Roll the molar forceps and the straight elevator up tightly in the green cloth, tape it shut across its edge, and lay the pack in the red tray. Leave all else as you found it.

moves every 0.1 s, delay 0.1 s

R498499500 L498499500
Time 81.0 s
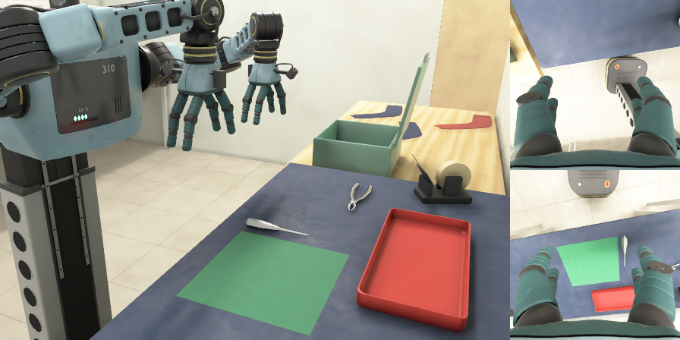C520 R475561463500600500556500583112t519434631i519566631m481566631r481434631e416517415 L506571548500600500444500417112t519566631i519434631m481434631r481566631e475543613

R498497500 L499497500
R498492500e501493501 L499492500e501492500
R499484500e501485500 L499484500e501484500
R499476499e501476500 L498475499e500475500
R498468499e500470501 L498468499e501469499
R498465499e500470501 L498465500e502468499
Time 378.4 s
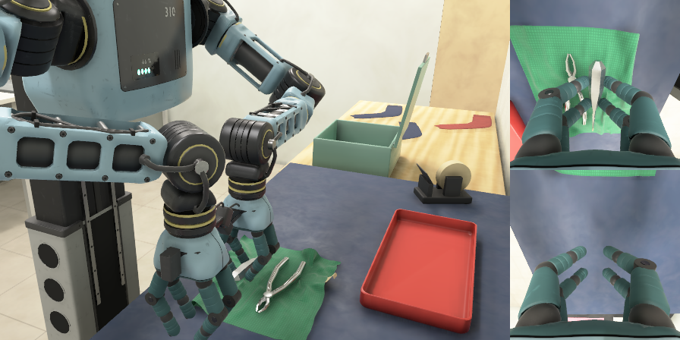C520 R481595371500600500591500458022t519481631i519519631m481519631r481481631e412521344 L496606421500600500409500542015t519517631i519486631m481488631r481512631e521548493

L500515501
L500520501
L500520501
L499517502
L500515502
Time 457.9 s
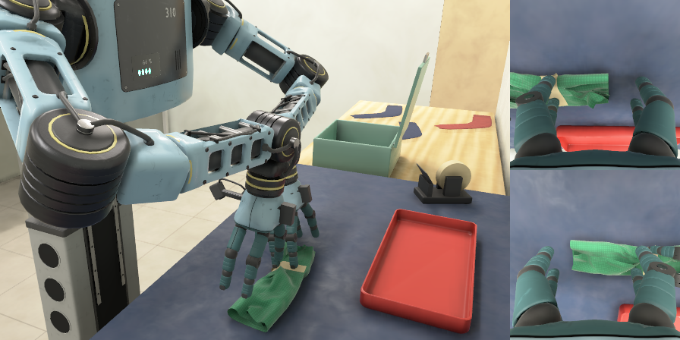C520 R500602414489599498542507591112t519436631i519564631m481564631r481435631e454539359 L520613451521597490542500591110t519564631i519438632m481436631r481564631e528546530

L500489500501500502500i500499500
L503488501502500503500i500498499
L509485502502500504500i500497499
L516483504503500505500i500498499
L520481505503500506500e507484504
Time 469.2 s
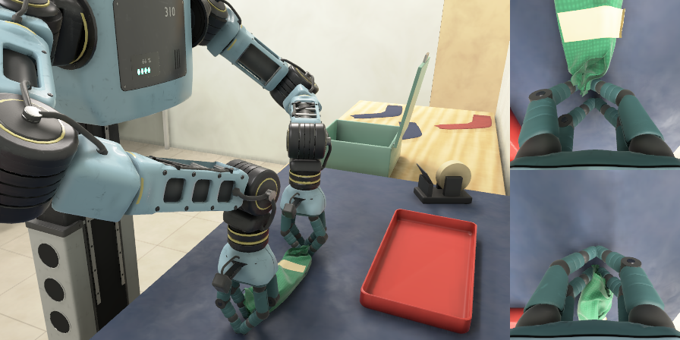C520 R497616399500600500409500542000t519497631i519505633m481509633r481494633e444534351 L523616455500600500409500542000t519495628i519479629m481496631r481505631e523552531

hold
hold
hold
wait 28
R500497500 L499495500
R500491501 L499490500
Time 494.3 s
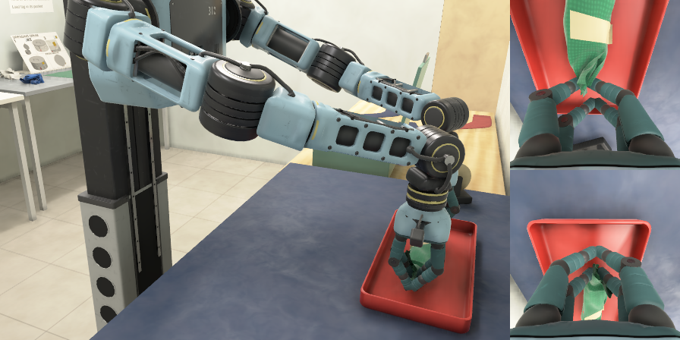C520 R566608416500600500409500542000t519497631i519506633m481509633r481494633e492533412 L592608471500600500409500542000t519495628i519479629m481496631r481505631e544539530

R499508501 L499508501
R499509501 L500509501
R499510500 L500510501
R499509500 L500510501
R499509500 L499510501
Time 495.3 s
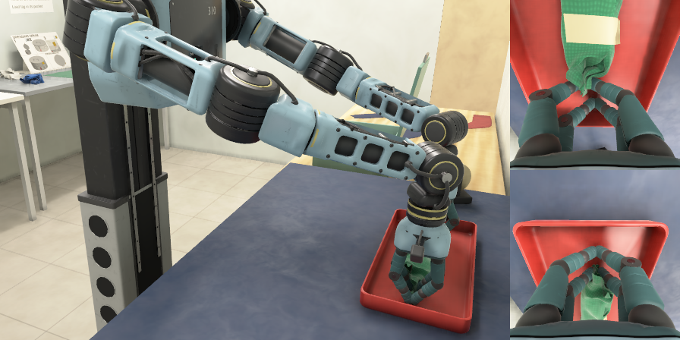C520 R567615416500600500409500542000t519497631i519506633m481509633r481494633e494536418 L593615471500600500409500542000t519495628i519479629m481496631r481505631e541540525

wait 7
Ri500454456
Rt500522485i500462469m500461469r500537469 L498499501t500486488i500534482m500534472r500466472
Rt500495498i500492492m500490492r500508492 Lt500512501i500511497m500504494r500495494
Rt500474501i500526499m500522499r500475499 Lt500533504i500487502m500473500r500527500
Rt500470501i500533500m500530499r500467499 Lt500538503i500480502m500467500r500533500
Rt500473501i500531501m500532500r500466500 Lt500533501i500477502
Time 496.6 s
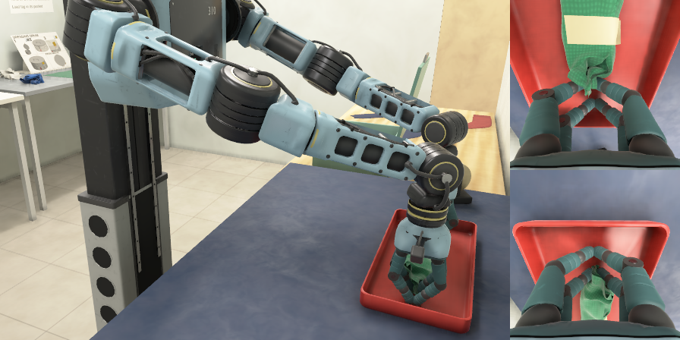C520 R567615416500600500409500542015t519482631i519513631m481516631r481485631e494536418 L593615471500600500409500542021t519515631i519479630m481485631r481515631e541540525

Rm500517499r500482499 Lt500516500i500488501
Rm500506499r500494499 Lt500506500
Lt500501500i500499500
Rm500499500r500501500
Ri500501500
hold
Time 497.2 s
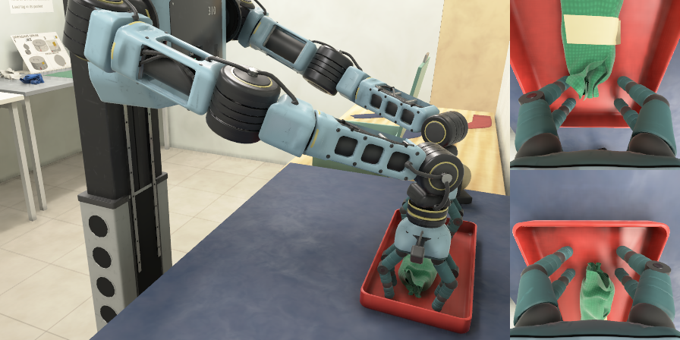C520 R567615416500600500409500542060t519462631i519538631m481538631r481462631e494536418 L593615471500600500409500542060t519538631i519462631m481462631r481538631e541540525

hold
L498498501
R498498501
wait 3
R497498501 L498498502
hold
hold
L498498501
hold
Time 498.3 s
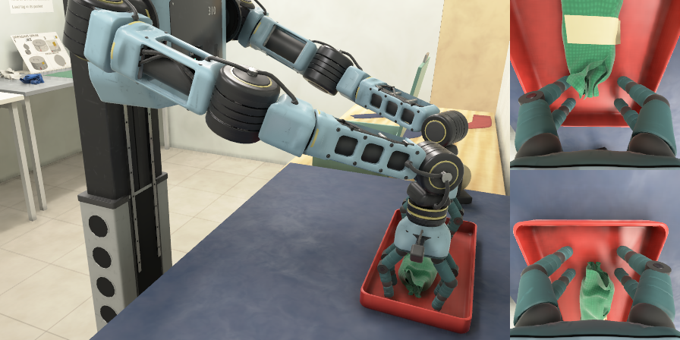C520 R567615416500600500409500542060t519462631i519538631m481538631r481462631e494535417 L593615471500600500409500542060t519538631i519462631m481462631r481538631e541539525

R498498501
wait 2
L498498502
R498498500
hold
L498498501
hold
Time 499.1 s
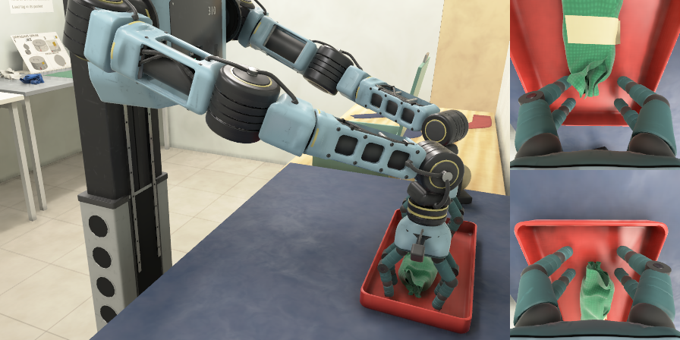C520 R567614416500600500409500542060t519462631i519538631m481538631r481462631e494535417 L593614471500600500409500542060t519538631i519462631m481462631r481538631e541539525

R497498501
hold
hold
R498498501 L498498502
R498493501 L497493502
R497486501 L497486502
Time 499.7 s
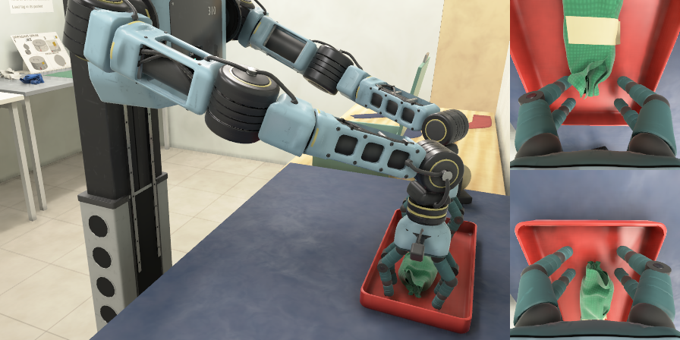C520 R567614416500600500409500542060t519462631i519538631m481538631r481462631e494535417 L593614471500600500409500542060t519538631i519462631m481462631r481538631e541539525

R497481501e498490489 L497481502
R496478501e498488488 L497478502e508493510
R496477501 L496477502
R496477501 L497477502
R497477502 L497477501
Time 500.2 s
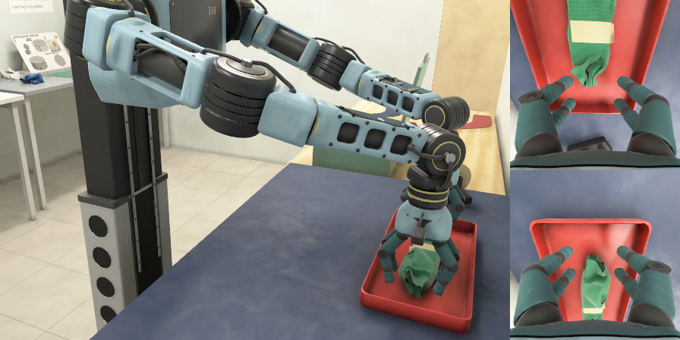C520 R567606416500600500409500542060t519462631i519538631m481538631r481462631e492531411 L592606471500600500409500542060t519538631i519462631m481462631r481538631e544538531

R497478501 L497478502
R497483501 L497483501
hold
hold
hold
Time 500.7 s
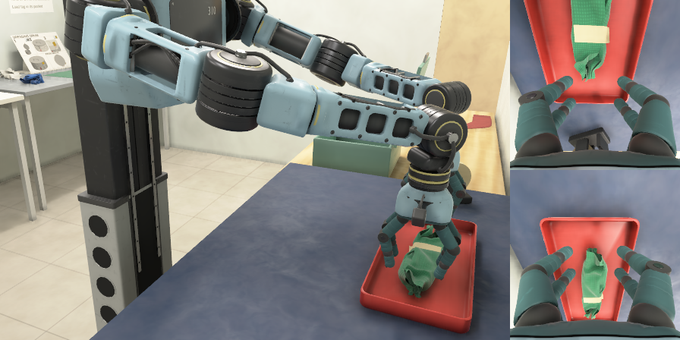C520 R566600416500600500409500542060t519462631i519538631m481538631r481462631e491529408 L592600472500600500409500542060t519538631i519462631m481462631r481538631e546536533

hold
R490493505 L489493505
R479487510 L479487510
R468480514 L468481515
R461476517 L461477519
R457475519 L457475521
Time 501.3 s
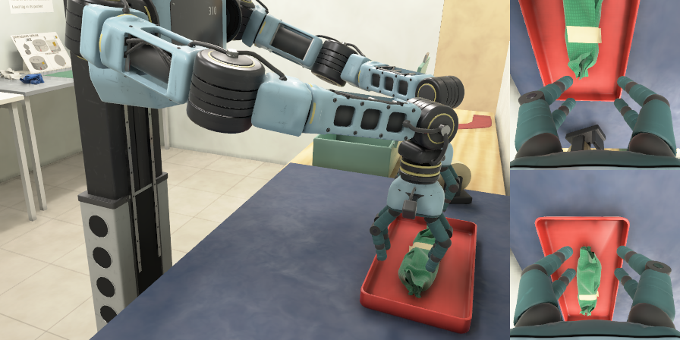C520 R560596419500600500409500542060t519462631i519538631m481538631r481462631e485527400 L586596474501600500409501542060t519538631i519462631m481462631r481538631e547538543

R457475519e477489474 L457475520e502500535
R461477517 L462477518
R467481514 L467481515
R478487510 L478488511
R487493506
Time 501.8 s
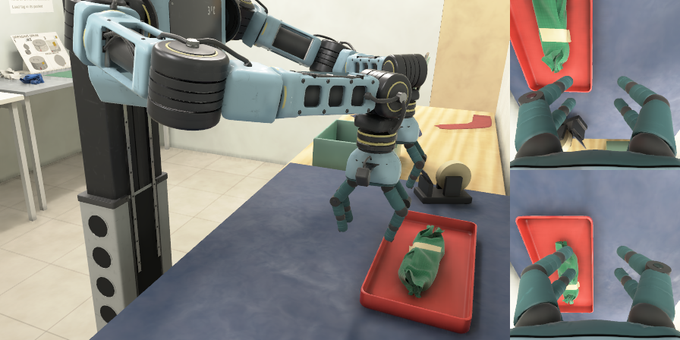C520 R545587426501600500409501542060t519462631i519538631m481538631r481462631e477524391 L571587481501600499409501542060t519538631i519462631m481462631r481538631e548538555

hold
L498499501
hold
hold
hold
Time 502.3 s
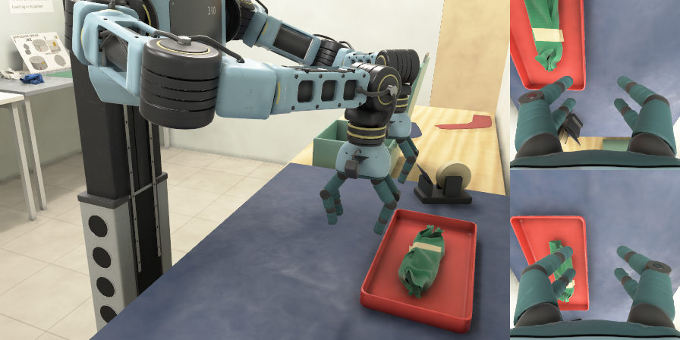C520 R543586427500600500409500542060t519462631i519538631m481538631r481462631e476523390 L569586482500600500409500542060t519538631i519462631m481462631r481538631e548538556

R499500500
hold
hold
R500500501
hold
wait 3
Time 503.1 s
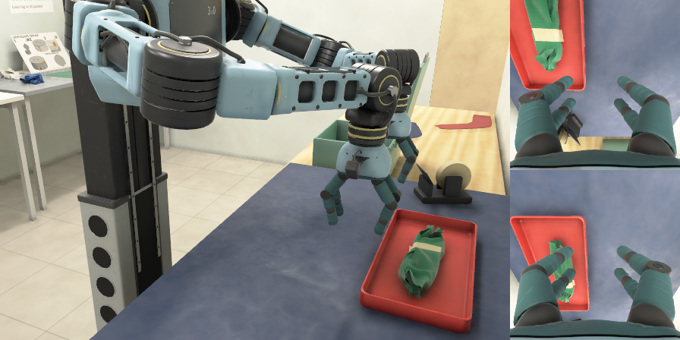C520 R544586427500600500409500542060t519462631i519538631m481538631r481462631e476524391 L569586482500600500409500542060t519538631i519462631m481462631r481538631e548538556

hold
hold
hold
hold
hold
